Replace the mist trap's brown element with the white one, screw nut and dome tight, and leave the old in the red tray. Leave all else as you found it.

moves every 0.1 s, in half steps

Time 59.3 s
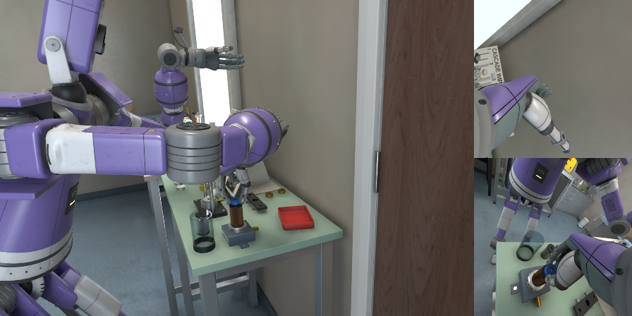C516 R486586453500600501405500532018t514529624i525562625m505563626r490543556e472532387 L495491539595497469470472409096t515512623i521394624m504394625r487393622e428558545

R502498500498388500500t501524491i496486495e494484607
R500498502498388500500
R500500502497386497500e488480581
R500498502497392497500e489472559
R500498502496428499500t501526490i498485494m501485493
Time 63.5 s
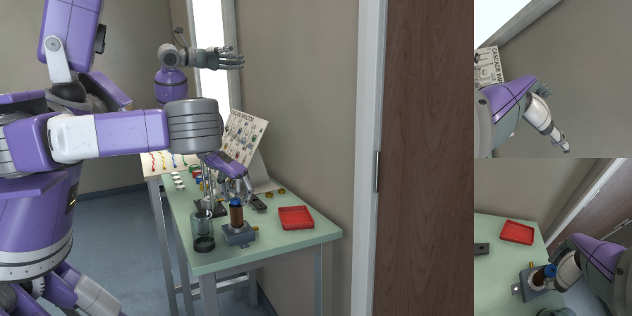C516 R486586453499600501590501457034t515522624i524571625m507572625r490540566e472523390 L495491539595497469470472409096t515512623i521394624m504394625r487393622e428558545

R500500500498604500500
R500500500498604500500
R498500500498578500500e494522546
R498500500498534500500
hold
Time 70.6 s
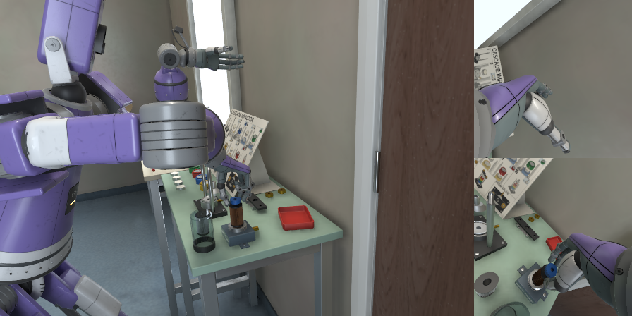C516 R486586453500600500588500548034t515522624i524571625m506571625r490540566e469521366 L495491539595497469470472409096t515512623i521394624m504394625r487393622e428558545

R500500500500606500500e521516589
R500500500500606500500
R500500500498606500500e511514599
R498502500498604502500e504480601
R498502500498604502500e496458598
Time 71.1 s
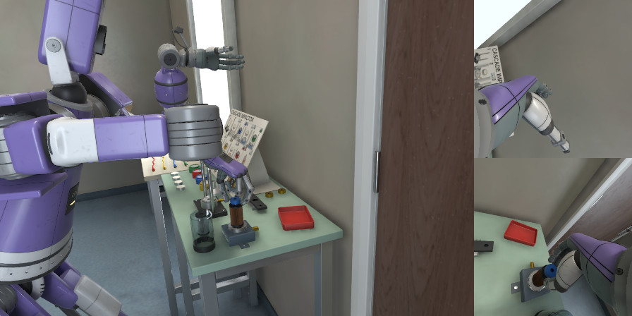C516 R486586453500600501589501455034t515522624i524571625m506571625r490540566e472524391 L495491539595497469470472409096t515512623i521394624m504394625r487393622e429558546

R500498500498604500500e493498578
R500498500498604500500e492526564
R500502500498574502500
R500500500500532500500e498502520
R500500500500506500500
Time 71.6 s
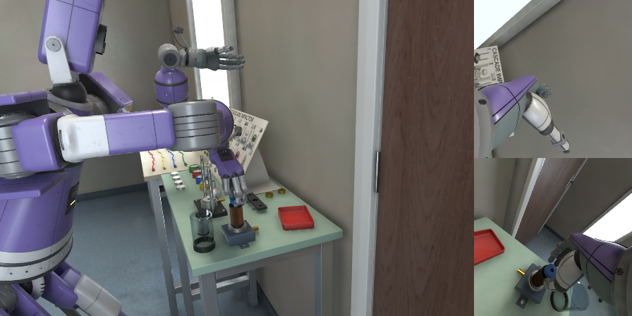C516 R486585453500600500537500407034t515522624i524571625m506571625r490540566e471525405 L495491539595497469470472409096t515512623i521394624m504394625r487393622e428558545

hold
hold
Rm500499500
Rt500506500i500495500m500494500
R500500500500498500500t500511500i500490500m500490500
R500500500500496500500t501507499i499498500m500497499
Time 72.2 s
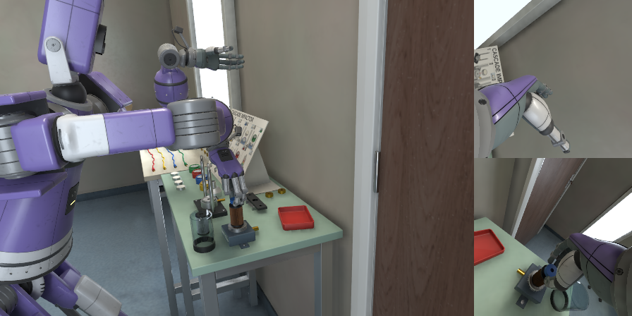C516 R486585453500600500538500407024t515527624i524566625m506566625r490540566e471524405 L495491539595497469470472409096t515512623i521394624m504394625r487393622e428558545

R500500500500486500500t502515495i498494498m500494497r500500497
R500500500500468500500t503525491i498490497m500490495
R500500498500436500500t502526490i499488496m500488495r500500497e506498462
R501498496500404500500t501526491i499487496m500487495r500500497
R502498498500392500500t501526490
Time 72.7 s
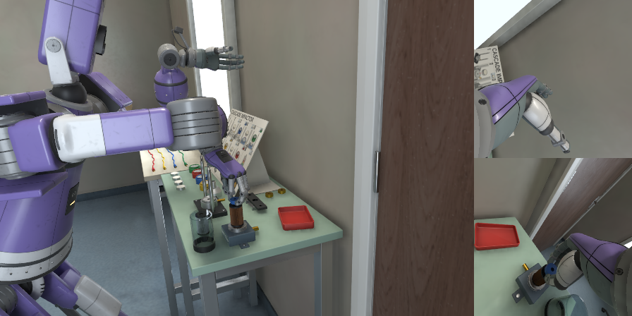C516 R486586453500600500575500434019t516530624i524564625m506564624r490540562e472523397 L495491539595497469469472409096t515512623i521394624m504394625r487393622e428558546

R502498498500390500500r500500497
R502498498500386500500t502527490r500501497e495470403
R502498498502386500500
R502498498502384500500e481480395
R500498498500388500500r500501498
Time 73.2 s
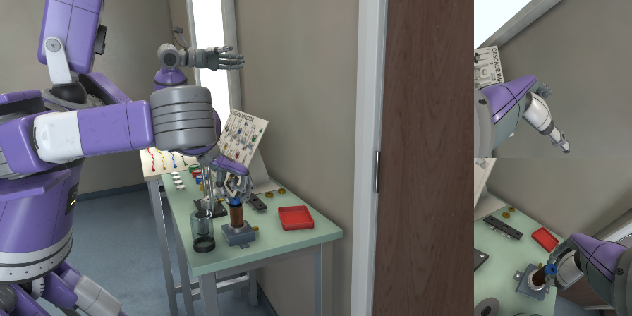C516 R486586453500600500598500520019t515529624i524563624m506564624r490541558e470516373 L495491539595497469469472409096t515512623i521394624m504394625r487393622e428558545

R500500498500392500500e476482425
R500500498502398500500
R500500500502412500500r500501499
R502500500502426500500
R502498500502436500500
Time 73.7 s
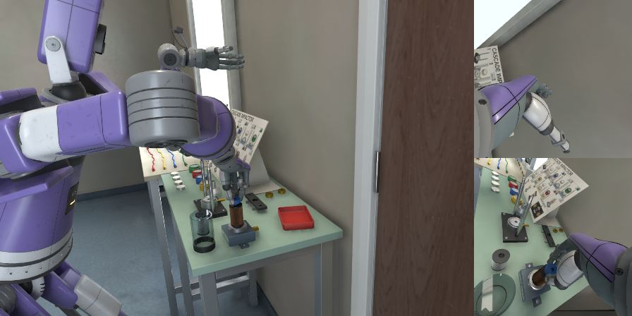C516 R486585453500600499539501592019t515530624i524564625m506564624r490543556e466511361 L495491539595497469470472409096t515512623i521394624m504394625r487393622e428558545

R502498500502438500500e503528497
R502500502500432500500e507576495
R502498500500424500500e508602502
R502498500502418500500
R502500500500404500500
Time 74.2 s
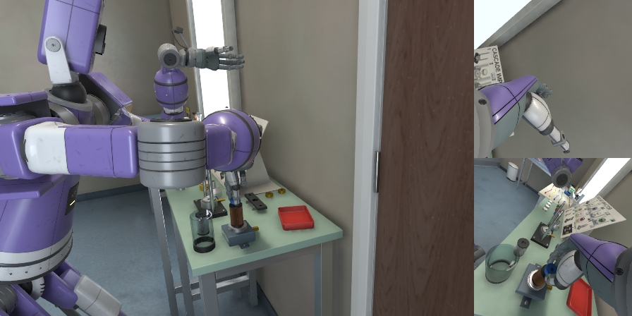C516 R486585453500600500475500597019t515530624i524564625m507564624r490543556e468528363 L495491539595497469470472409096t515512623i521394624m504394625r487393622e428558545

R500500502500394500500
R500500502500388500500
R500500502500386500500e517502615
R500498502498386500500e510484619
R500498502498386500500
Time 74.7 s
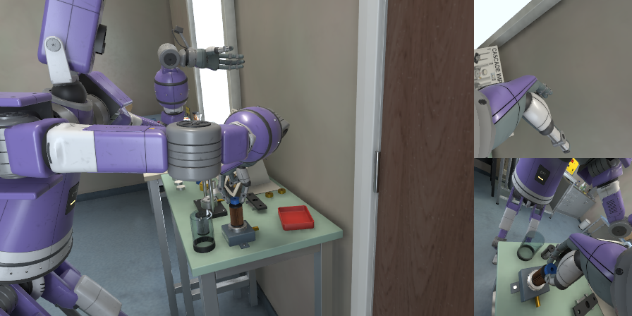C516 R486585453500600501405500530019t515530624i524564625m507564625r490543556e472531389 L495491539595497469470472409096t515512623i521394624m504394625r487393622e428558545

R498498500498386500500e494484607
R498500500498386498500
R498498500497384497500e487480575
R498498500497398497500e490472553
R498498500496436499500
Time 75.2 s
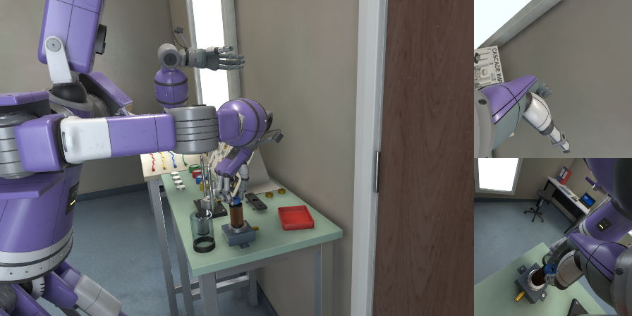C516 R486585453500600501424500435019t516530624i524564625m507564624r490543556e469527410 L495491539595497469470472409096t515512623i521394624m504394625r487393622e428558545

R498498498496476499500
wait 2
Rt500519494i498492498m499491497
Rt500506498i499498499m500497499
Rt500499500i500501500m500501500
R500500500500504498500t500499500i500501500m500501500
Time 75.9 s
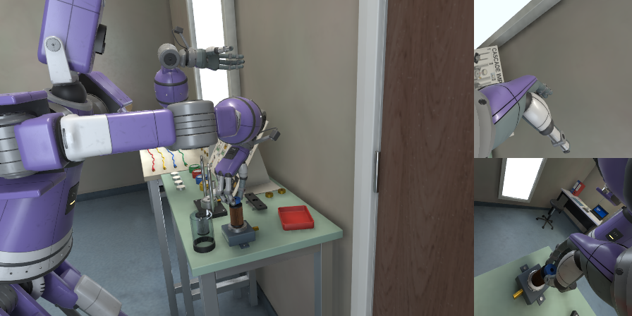C516 R486585453500600500431500427023t516527624i524565625m506565625r490543556e469526411 L495491539595497469470472409096t515512623i521394624m504394625r487393622e428558545

R500500500500514498500t500499500i500502500m500502500
R500500498498528500500t500499500i500503500m500502500
R500500498498558500500t500495500i500505500m500505500r500499502
R500500500500588500500t500495500r500499505e510510457
R500500500502602500500r500497506
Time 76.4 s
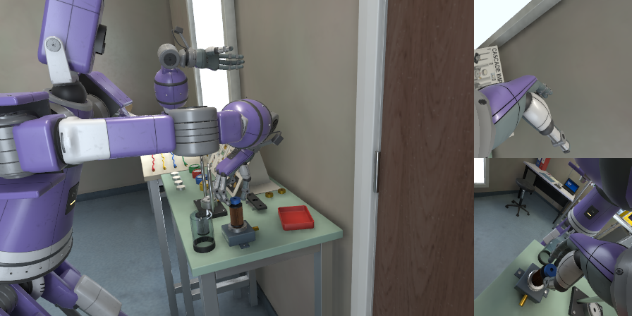C516 R486585453500600500404500471033t516522624i524570625m506570625r490542559e470528406 L495491539595497469469472409096t515512623i521394624m504394625r487393622e428558545

R500498498500604500500t500499500r500498506
R500500498500604500500m500501500r500499505e509506408
R500500498502606500500
R500500500502602500500e495500396
R500500500502604500500i499501500r500500501
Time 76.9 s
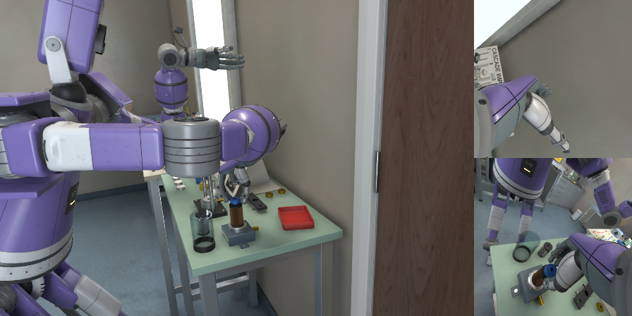C516 R486585453500600499421501562034t516522624i524571625m506572625r490540565e472530381 L495491539595497469469472409096t515512623i521394624m504394625r487393622e428558545

R500500500500606500500e483484402
R500500498502604500500
R500498500502594498500e480458432
R498500500502584498500e483432457
R498500500502576500500
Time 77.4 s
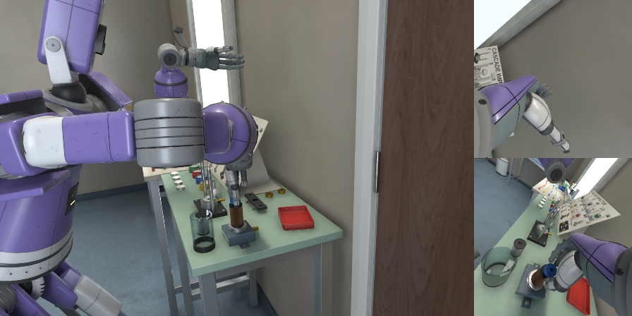C516 R486585453501600500497500600034t516522624i523572625m506572625r490540566e467520362 L495491539595497469469472409096t515512623i521394624m504394625r487393622e428558545

R500500500502568500500
R498500500500564502500e493450505
R496500501500562502500e497502493
R498502502500572500500e504550491
R502500500500586498500e509560504
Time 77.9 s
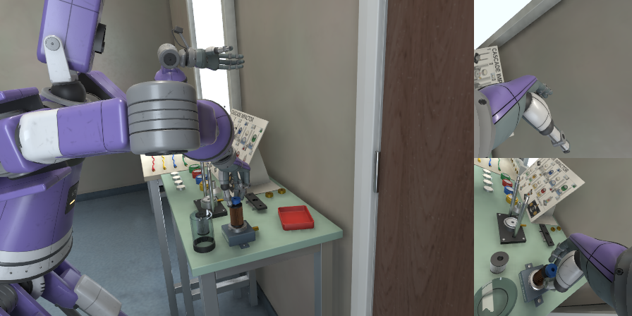C516 R486586453499600499557501582034t516522624i523572625m506572625r490540566e466514361 L495491539595497469470472409096t515512623i521394624m504394625r487393622e428558545

R504498501500598498500
R503496503500602498500e522522558
R502500502500606500500
R502500500500604500500e521512591
R500500500498604500500
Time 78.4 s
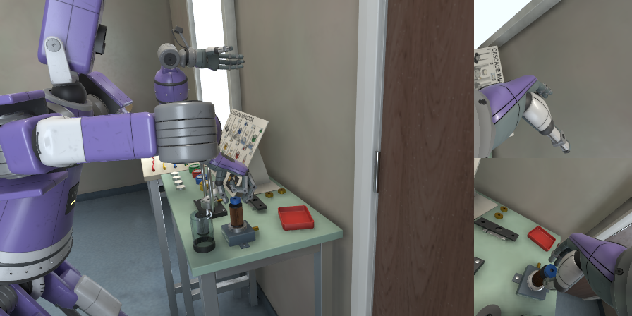C516 R486585453500600501600500502034t516522624i523572625m506572625r490540566e471522376 L495491539595497469470472409096t515512623i521394624m504394625r487393622e428558546

R500500500498604500500e510512601
R498502500498604502500e503482597
R500500500498606502500e496460602
R500498500498606500500e494498583
R498500500498604500500
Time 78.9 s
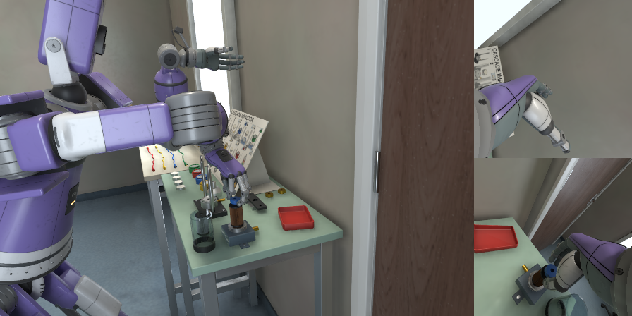C516 R486585453500600501558500418034t516522624i523572625m506572625r490540566e471521399 L495491539595497469470472409096t515512623i521394624m504394625r487393622e428558546

R500500500498574500500e493524539
R500500500
R500498500500506500500
hold
hold
Rt499506500i500495500m500494500
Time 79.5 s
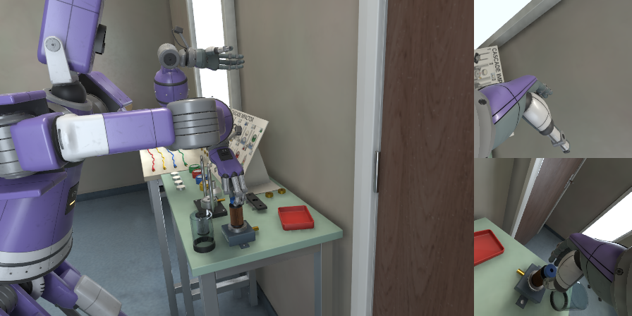C516 R486585453500600500537500407034t516522624i523572625m506572625r490540566e470524405 L495491539595497469470472409096t515512623i521394624m504394625r487393622e428558545

R500500500500498500500t499511500i500490500m500489500
Rt500508500i500492500m500493500
R500500500500498500500t501507498i500499500m500499499r500500499
R500502500500488500500t502518494i499496498m500495496r500500497
R500502500500476500500t503528489i499490496m499489494
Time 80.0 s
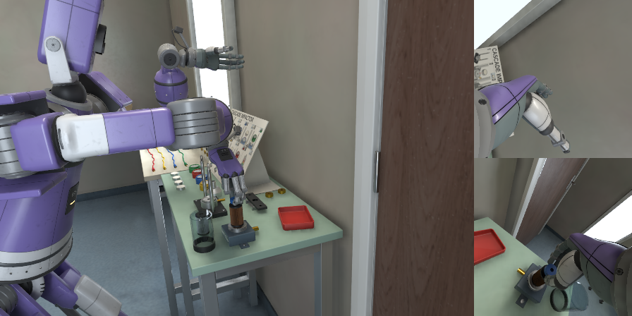C516 R486585453500600500541500409022t516529624i523566625m506566625r490540565e471524404 L495491539595497469470472409096t515512623i521394624m504394625r487393622e428558545

R500500498500446500500t502526490i499489496r500500497e505496468
R503500497500412500500t501526490i498487496m499487495r500500497
R503498497500392500500
R501498496500388500500r500500497
R500500498500388500500t501527490m501488496
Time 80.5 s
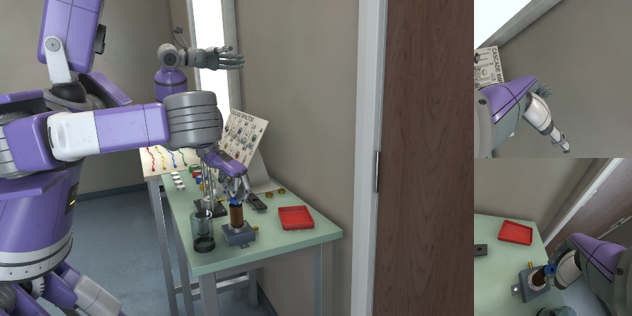C516 R486585453500600500593500463020t516530624i523564624m505564624r490540560e472520390 L495491539595497469469472409096t515512623i521394624m504394625r487393622e428558545

R502500498500384500500r500501497e490474397
R502498498500386500500
R500500498500388500500e478486405
R500500498502394500500m499488495r500501499
R500500498502398500500e478480442
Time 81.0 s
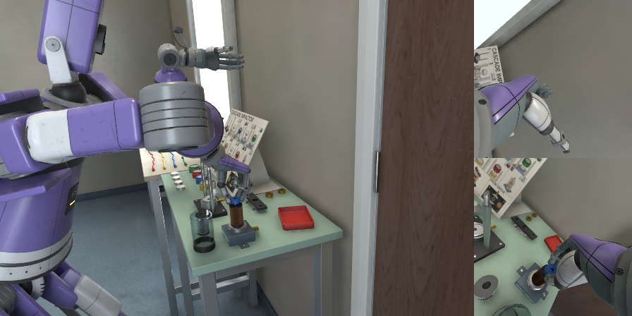C516 R486585453500600499580501560020t516530624i523564625m507565625r490541557e468515366 L495491539595497469469472409096t515512623i521394624m504394625r487393622e428558545

R500500498502406500500
R502500498502420500500t500527490r500501499
R502500498502434500500
R502500500502438500500
R504500501500434500500e507566495
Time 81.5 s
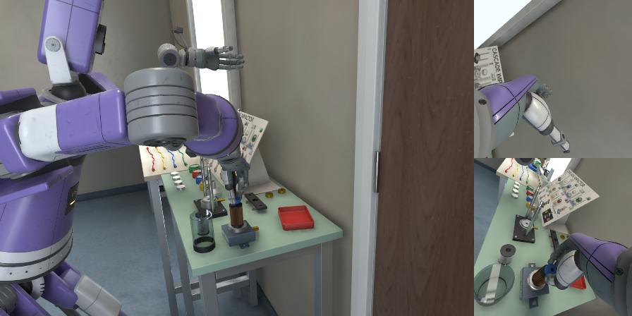C516 R486585453500600499520501598020t515530624i523564625m506565625r490543556e466512361 L495491539595497469470472409096t515512623i521394624m504394625r487393622e428558545

R504500501500426500500e510602502
R502500500502422500500e510596519
R502500500502410500500
R502498500500396500500
R502498502500388502500
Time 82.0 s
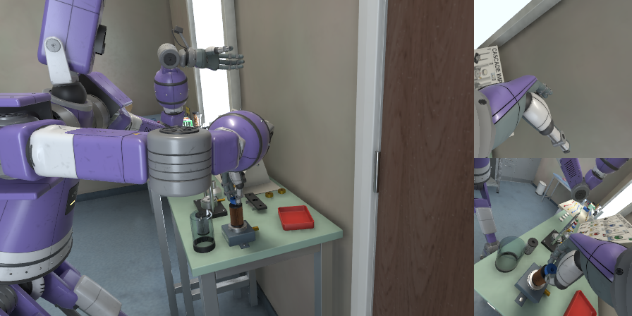C516 R486585453501600500454500589020t515530624i523565625m506565625r490543556e469532369 L495491539595497469470472409096t515512623i521394624m504394625r487393622e428558546

R500498502500386502500e518504611
R500496502500388500500e511484613
R500496502500384500500
R500496502498386500500e496482610
R498498502498388500500
